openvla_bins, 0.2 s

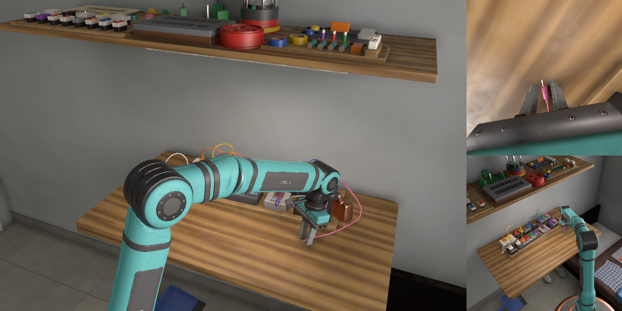R 236 266 1288, -13 90 42, -43 -44 79, 25. Base. Camera 864, 1 -88 -48

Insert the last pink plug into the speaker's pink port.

136 126 132 128 128 128 59 128 128 128
